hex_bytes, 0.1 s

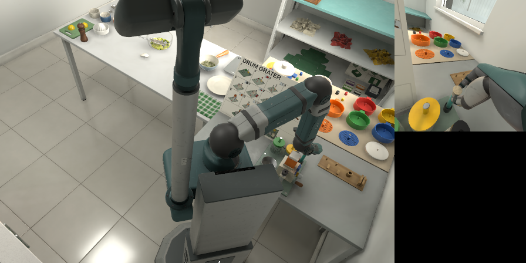R 642 1176 848, 1 94 35, 100 -2 3, 6, tips 15 32 124, 15 61 125, 7 45 63. Base. Camera 2150, 6 78 63, 100 -7 0

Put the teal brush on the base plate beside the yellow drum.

7E67FF84B800800800FFF800800800800800800800800800800800800
